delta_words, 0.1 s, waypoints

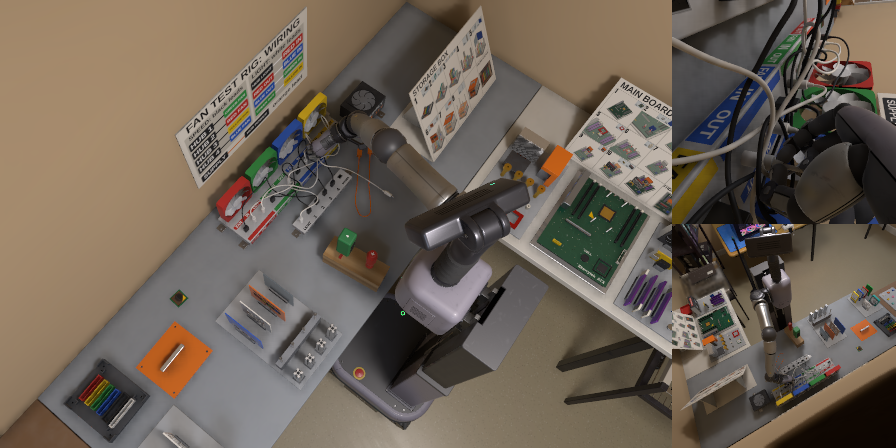R -5 1589 872, -48 81 34, -65 -6 -76, 0, tips 14 31 89, 16 46 90, 6 38 53, -8 35 47. Base. Camera 2443, 4 93 36, 100 -5 0

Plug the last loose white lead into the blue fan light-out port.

R right 1 down 13 away 1 tipright 1 open 1t502506498i501493498m500500500r500499501 B500500500
